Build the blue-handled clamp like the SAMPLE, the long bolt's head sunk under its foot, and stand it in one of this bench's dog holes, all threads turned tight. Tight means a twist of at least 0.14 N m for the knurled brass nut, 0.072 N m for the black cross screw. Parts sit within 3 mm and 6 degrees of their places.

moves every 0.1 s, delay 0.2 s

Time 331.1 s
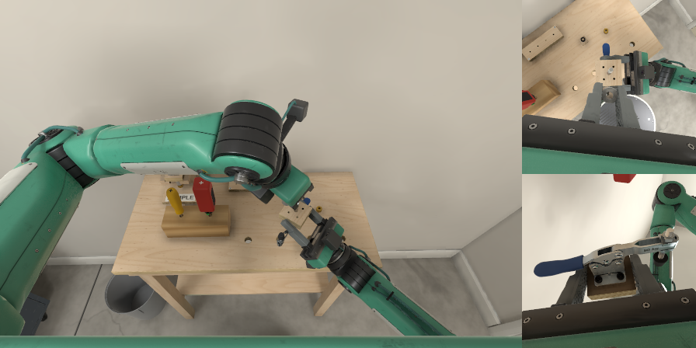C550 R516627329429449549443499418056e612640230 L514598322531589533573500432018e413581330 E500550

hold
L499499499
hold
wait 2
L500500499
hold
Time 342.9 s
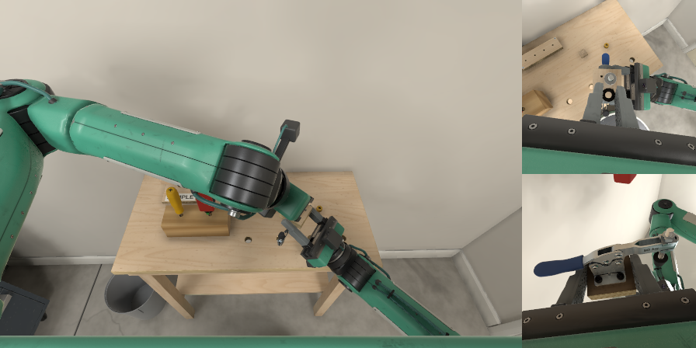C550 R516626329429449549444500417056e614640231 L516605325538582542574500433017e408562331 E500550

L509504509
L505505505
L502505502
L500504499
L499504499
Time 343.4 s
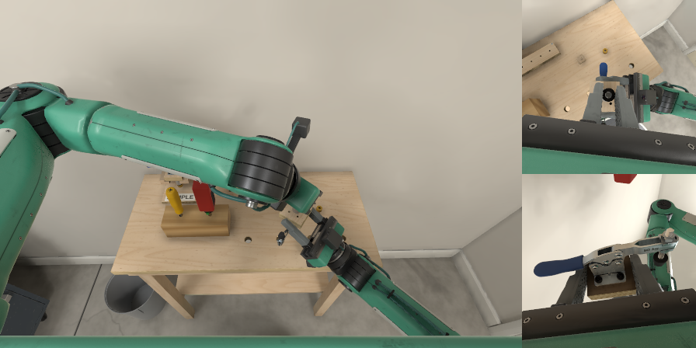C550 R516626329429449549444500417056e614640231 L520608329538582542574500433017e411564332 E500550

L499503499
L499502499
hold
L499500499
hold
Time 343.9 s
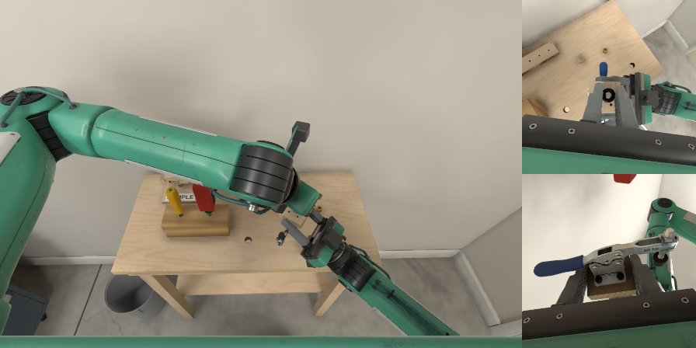C550 R516626329429449549444500417056e614640231 L520610329538582542574500433017e410565332 E500550

hold
hold
L499499498500500500516
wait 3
R497501495500499499500 L499497498
R494507488500496499500 L497494496
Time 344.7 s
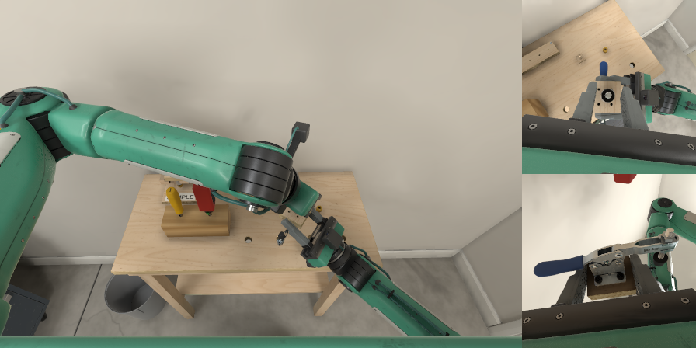C550 R516626329429449549444500417056e614640231 L520610329538582542574500433033e410565332 E500550

R489515477499492499500 L496489492500499500500
R483523466499487499500 L496482488500498501500e504485502
R480527459500484499500 L506483485501495502500
R480528457500483500500 L521493485501492503500
R484525462500485501500 L532509492501491503503
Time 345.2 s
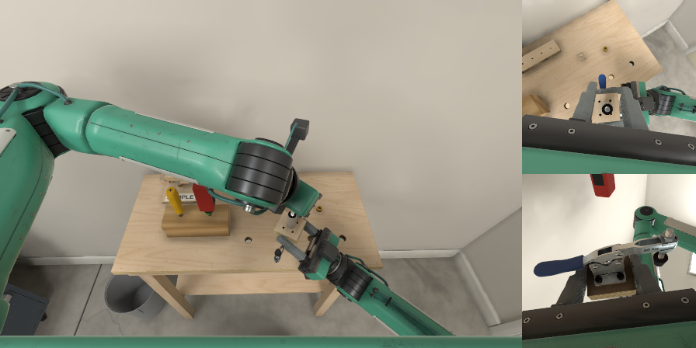C550 R511635318422451538456500410056e617638233 L519605325536582543576501435033e415560333 E500550

R489517473501490501500 L533524503501492502500
R492509484501494501500 L525535513500493500500
R494503493 L515541520500495498500
L508544524500497498500e502525496
R498499499 L505545525500498498500e497523496
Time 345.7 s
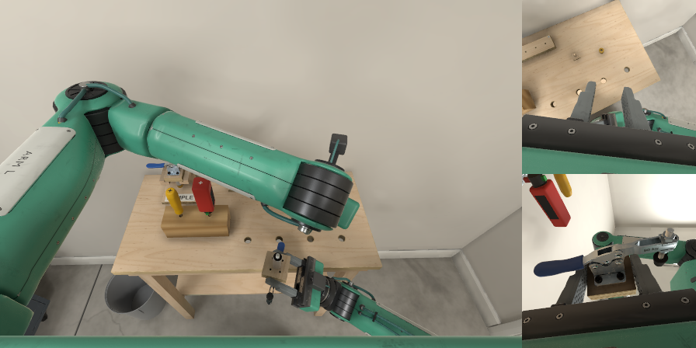C550 R504645303417449522475500403056e615639235 L534616327527583549585504447036e433569334 E500550

L505545526500498498500e497524495
L505545527500497498500e499525494
L506544527500497498500e502524494
R499499499 L506544526500497498500e506524493
L507544526e509523493
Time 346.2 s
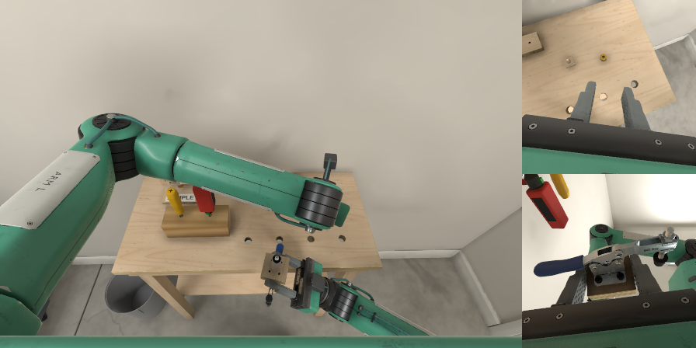C550 R504646303416449522475500403056e615639235 L538641341526583550588501452036e435582332 E500550

L509543526501498499500e512522492
L508538524501498499500
L507532520
L505524515500499500500
L503515509
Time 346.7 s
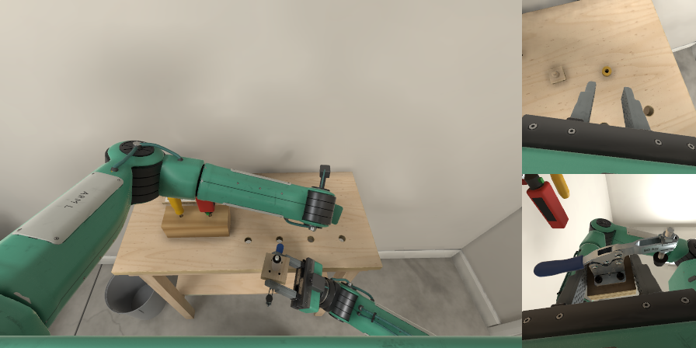C550 R504646303416449522475500403056e615639235 L543665355525582551590500456036e441594327 E500550

L501507504
hold
hold
hold
L500503502
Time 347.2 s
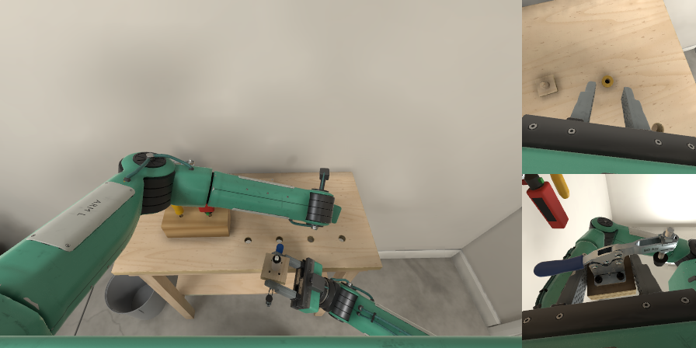C550 R504646303416449522475500403056e615639235 L545671359525582551590500456036e444596326 E500550

L501507505501500499500
L502512508
L503514509
L503513507
L502509505
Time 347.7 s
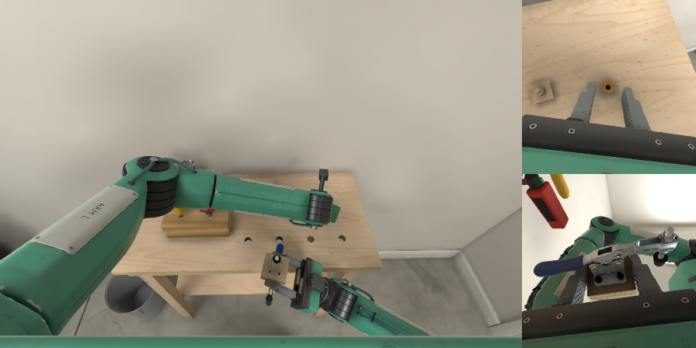C550 R504646303416449522475500403056e615639235 L546676363525582552590500456036e446599325 E500550

L501505503
L500502501
hold
hold
L499499499500500500465
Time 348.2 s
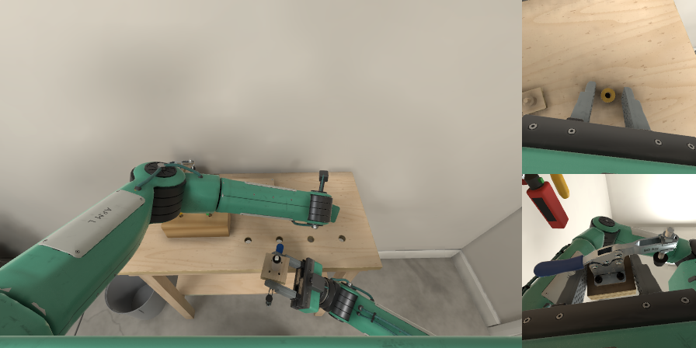C550 R504646303416449522475500403056e615639235 L547679365526582552590500456036e448600324 E500550

hold
hold
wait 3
L499495499
L498489498e498493504
L495479495500501500500e492486508
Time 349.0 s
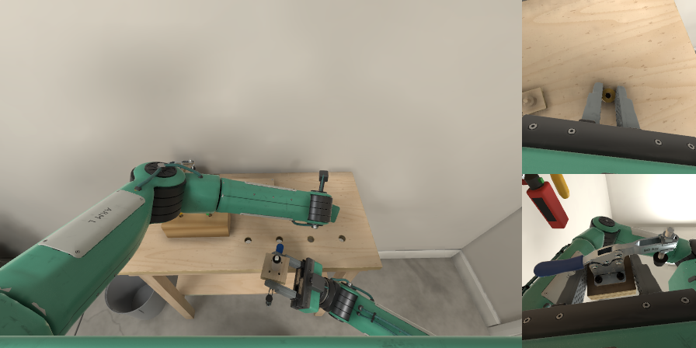C550 R504646303416449522475500403056e615639235 L547679365525582552590500456018e448600324 E500550

L492469490500503500500e485482510
L485463483499504500500e476481510
R500498499 L478461476499503500500e470479510
R505494498500501500500 L473462472500503500500
R512488496501503499500 L471465470500504501500
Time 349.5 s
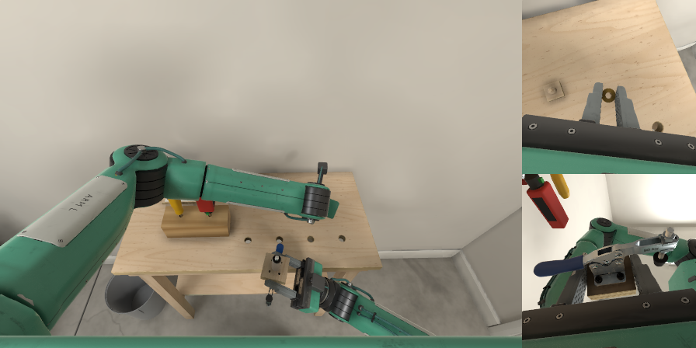C550 R504646303416449522475500403056e615639235 L541662358528582550588499452018e437590329 E500550

R523482490502504499500 L470467468499504501500
R533477485502505500500 L469469467499503500500
R537474484500504501500 L467471466500503500500e467482500
R537473487498501502500 L466472466500503500500e467481499
R533474499495497504500 L466471467499503500500
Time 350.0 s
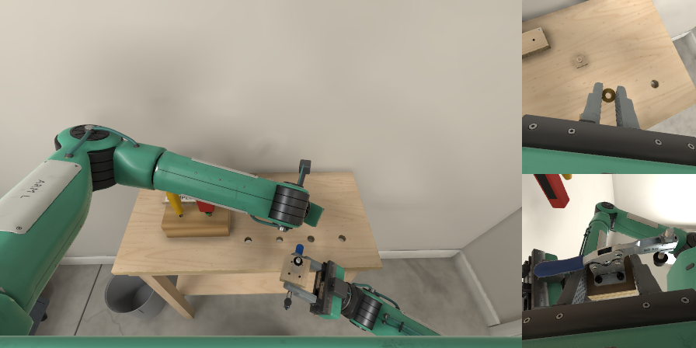C550 R520634297418450527468501405056e628628226 L523643339531582548584500446018e418581331 E500550

R526476514491494505500 L468469467499504500500
R512481530490493505500 L472466469500504500500
R498489540491495504500 L476462472500504500500e479476497
R485496543496502501500 L483456475500504500500e486469500
R476501540501510497500 L490452479500504500500e493468501
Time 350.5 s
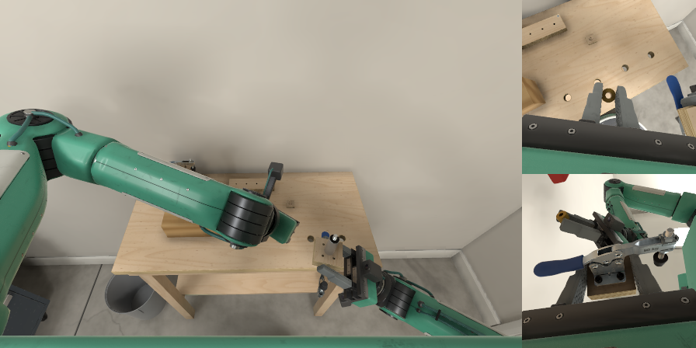C550 R529626308419448527477485404056e635621232 L509627324535582545580499440018e403570329 E500550

R472504535506517495500 L500451487501504500500e500468503
R473504531509522494500 L509455495501505500500e505469504
R481501523508521495500 L516471505500504500500e509479504
R491499515505516497500 L518487513500503499500e510491503
R497499507 L515498512
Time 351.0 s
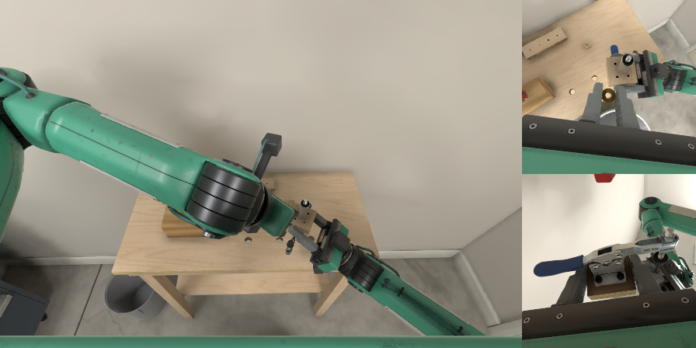C550 R517627327426450545449497414056e618637234 L510604319538582543575499434018e404555330 E500550

R499499501501503500500 L509502507
R499498498501501500500 L503501503
L500500500
hold
R499499499
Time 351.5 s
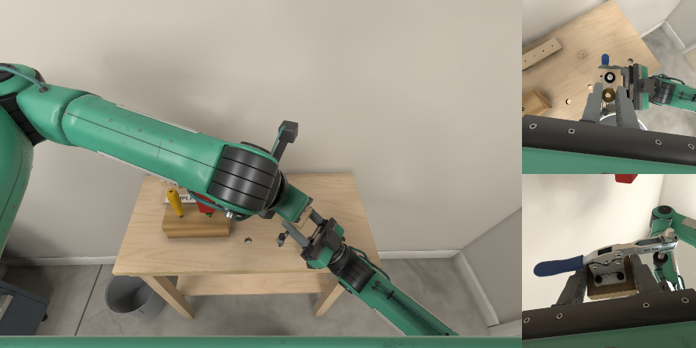C550 R517628329429450550443499418056e614640231 L515605323539582542574499433018e406555331 E500550

hold
hold
L502500501
L505500504
L508501508500500501500
L510502510
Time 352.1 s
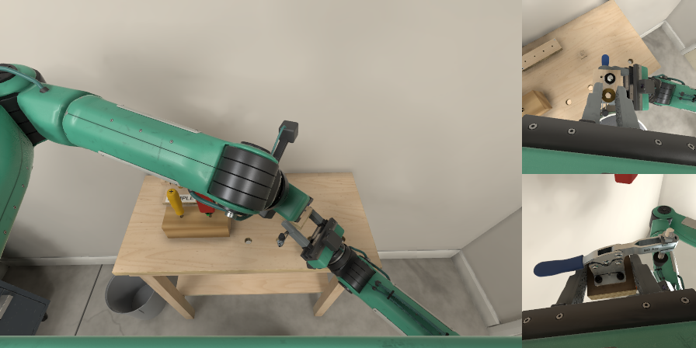C550 R517628329429450550443499418056e614640231 L516605324539582542574499433018e408556331 E500550

L509503508
L505504504
L502504501
L500504499
L499503499
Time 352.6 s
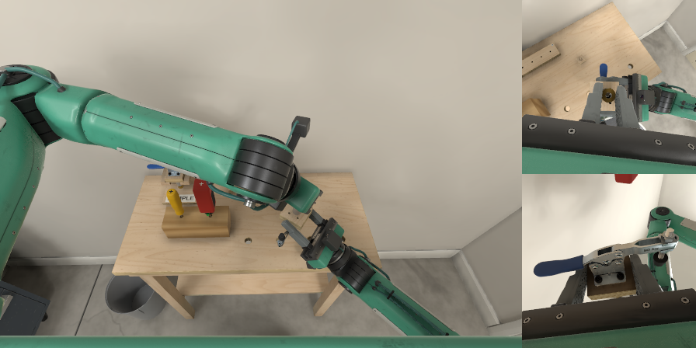C550 R517628329429450550443499418056e614640231 L520607329539582542574500433018e411557332 E500550

L499503499
L499502499
L499501499
hold
hold
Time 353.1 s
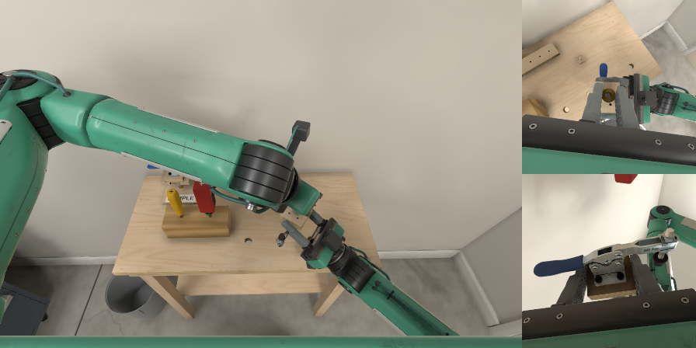C550 R517628329429450550443499418056e614640231 L520609329539582542574500433018e411559332 E500550

hold
L499499499500500500514
hold
hold
hold
hold
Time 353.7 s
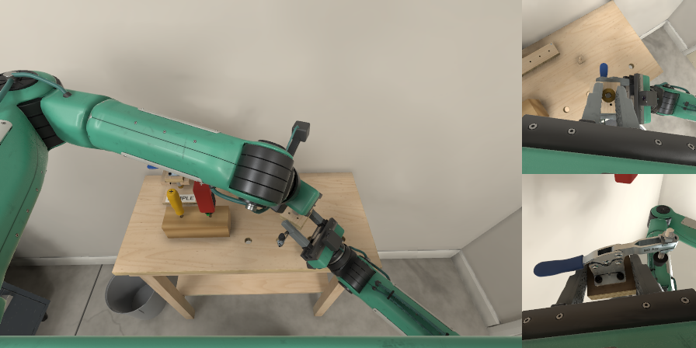C550 R517628329429450550443499418056e614640231 L520609329539582542574500433018e411559332 E500550

hold
L498497497
L497494496
L495491494499498500500
L493488492496493499500e500492500
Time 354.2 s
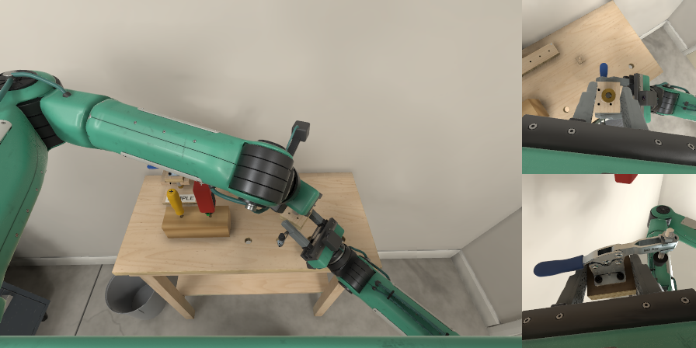C550 R517628329429450550443499418056e614640231 L520609328539582542574500433032e410558332 E500550

L494489493491485498500e504494502
L496493496487476498500
L498496499485470497500
L499498500485468498500
L500497500486467498500e517503504
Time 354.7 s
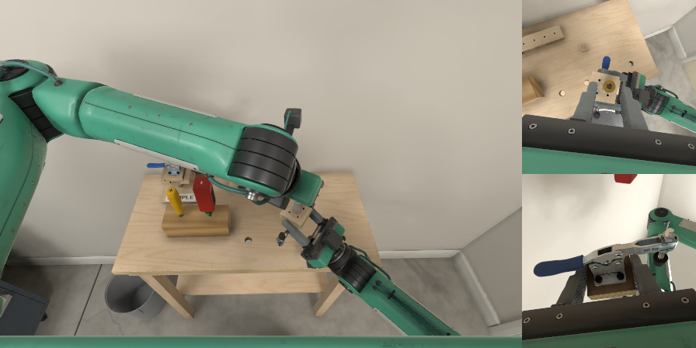C550 R517627329429450550443499418056e614639231 L517603326528588538592487464032e414556333 E500550

Re500500501 L500496500487466498500
L500496500487466498500
L501497499486467498500
L501500499486467498500
L501501500486467499500
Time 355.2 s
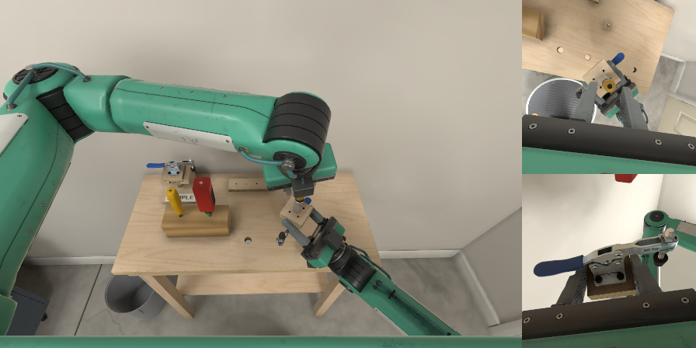C550 R517627329429450550443499418056e614639231 L518602327512596526595482524032e423559335 E500550

L501504500486467500500
L501504500487467501500
L501504500490472502500
L500502500494479502500e502492501
L500500499497488501500e501486501
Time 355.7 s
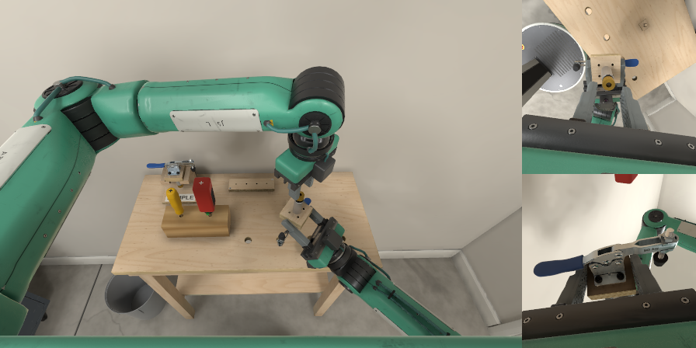C550 R517627329429450550443499418056e614639231 L519604327502600504562496578032e428565335 E500550

hold
L499500499500499500500
L498500499
hold
L499501499
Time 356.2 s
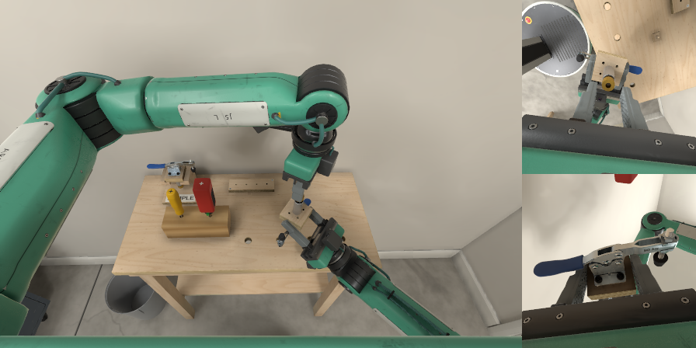C550 R517628329429450550443499418056e614639231 L519605328499600500549500587032e428562335 E500550

L499504499
L498508498
L498512498
L498512498
L499509499
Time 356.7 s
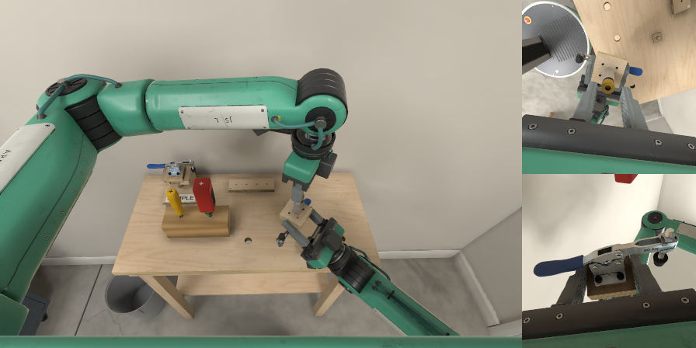C550 R517628329429450550443499418056e614639231 L519609328500600500549500587032e428564335 E500550

L499505499
hold
hold
L499499499500500500468
hold
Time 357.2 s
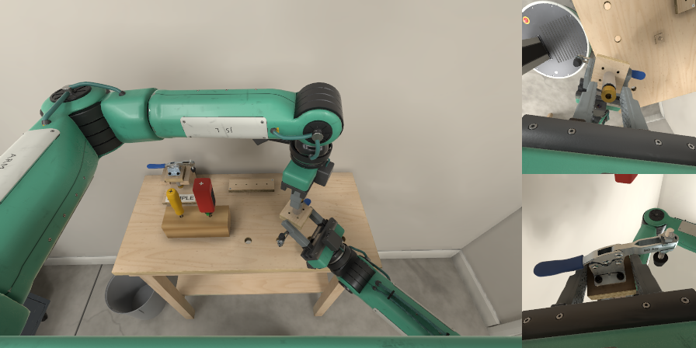C550 R517628329429450550443499418056e614639231 L519612328499600500549500587032e428565334 E500550

hold
hold
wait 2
L499499498499524499500
L499499498499549499500
L499499498500557500500
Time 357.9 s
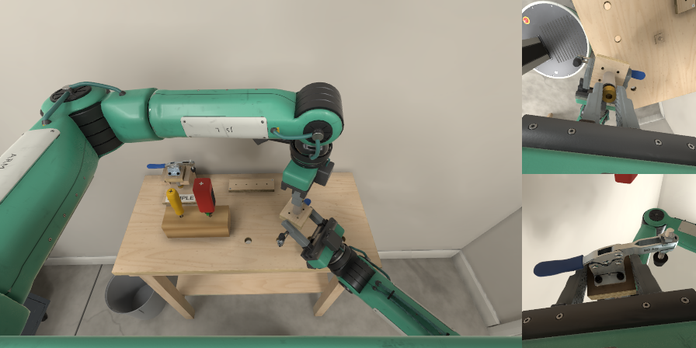C550 R517628329429450550443499418056e614639231 L519612328499600500553500585018e427565334 E500550

L499499499500557500500
L499499499499557500500
L498499499499557500500
L498499499500557500500
L498499498500557500500
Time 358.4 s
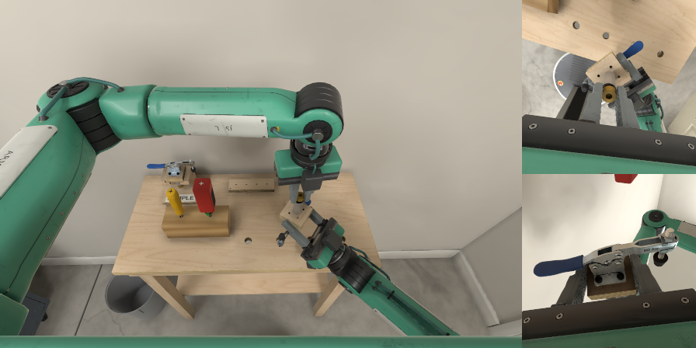C550 R517628329429450550443499418056e614639231 L519612328500600500600500493018e427563335 E500550

L499499498500558500500
L499499499499558500500
L499499499499557500500
L498499499500557500500
L498499499500558500500
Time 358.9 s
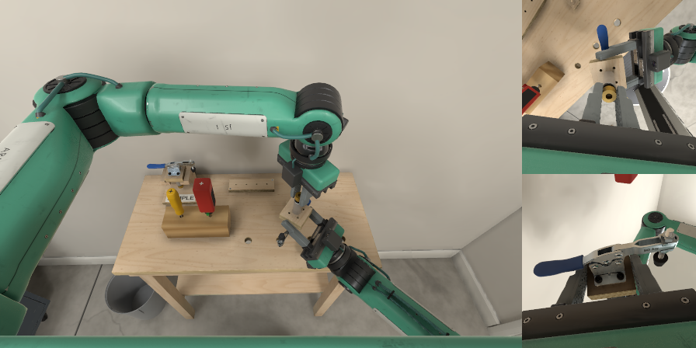C550 R517628329429450550443499418056e614639231 L519612328500600499530500405018e427561335 E500550

L498499499500557500500
L499499499500557500500
L499500499500558500500
L499500499500558500500
L499499499500557500500
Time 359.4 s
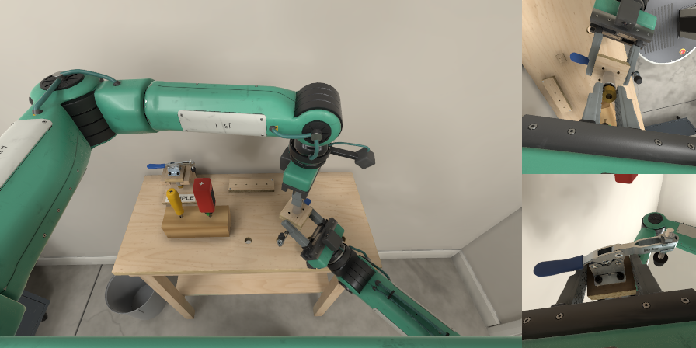C550 R517628329429450550443499418056e614639231 L519612328500600500437500422018e427560335 E500550

L499499499500557500500
L499499499500557500500
L499499499500557500500
L499499499500558499500
L499499499499558499500
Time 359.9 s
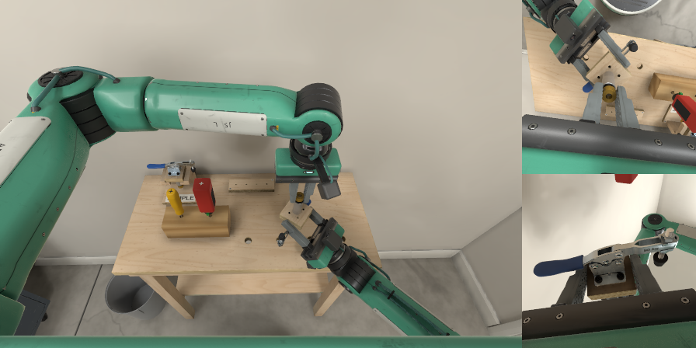C550 R517628329429450550443499418056e614639231 L519612328500600500402500520018e427559335 E500550

L499499499500557500500
L499499498500557500500
L499499498500553500512
L499500499500533500500
L499500499500512500500
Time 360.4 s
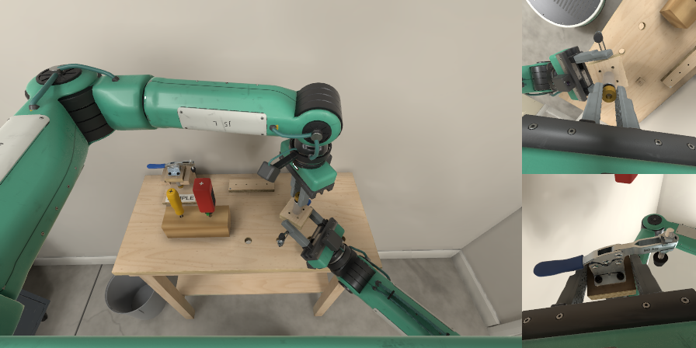C550 R517628329429450550443499418056e614639231 L519612328500600500472500596018e427558335 E500550

hold
L499499498500496500500
L499499498500477500500
L499498499500456500500
L499498499500447500500
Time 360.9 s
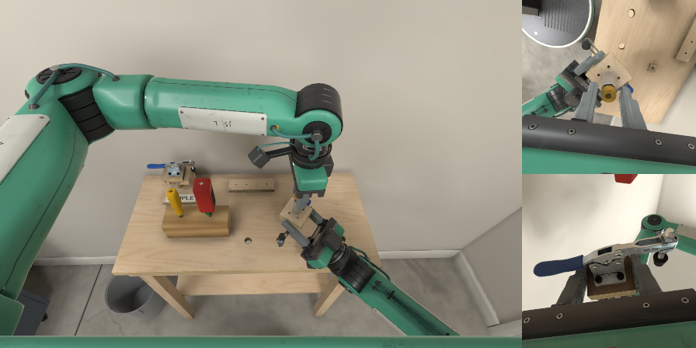C550 R517628329429450550443499418056e614639231 L519612328500600500485500599030e427558335 E500550

L499499499501445500500
L498499499501445500500
L498499499501446500500
L499499499501445500500
L499499498500445499500
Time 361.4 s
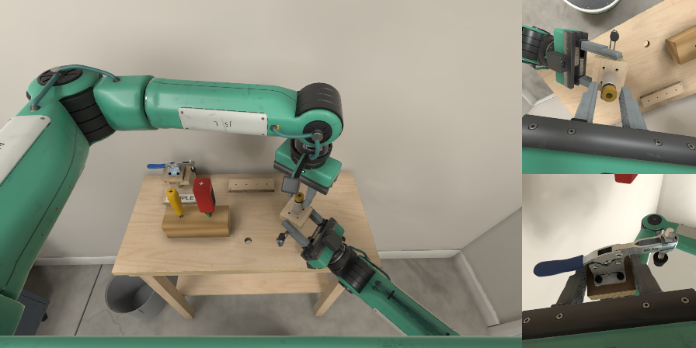C550 R517628329429450550443499418056e614639231 L519612328500600500408500540030e427559335 E500550

L499499498500446499500
L499499499501446500500
L499499499501445500500
L499499499500445500500
L499499499500445500500
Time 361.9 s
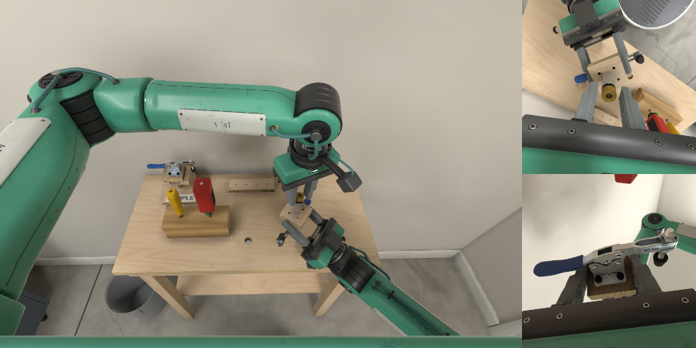C550 R517628329429450550443499418056e614639231 L519612328500600500419500441030e427560335 E500550

L499499499500445500500
L499499498501446500500
L499499498501446500500
L499499499500445500500
L498499499500445500500
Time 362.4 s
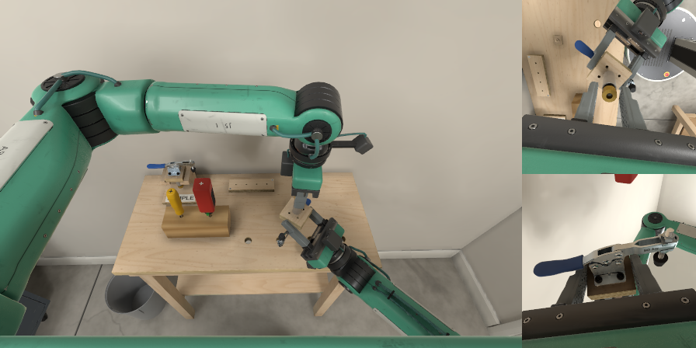C550 R517628329429450550443499418056e614639231 L519612328500600500520500402030e427561335 E500550

L498499499501445500500
L499499499501446500500
L499499498500446500500
L499500498500445500500
L499500499500445500500
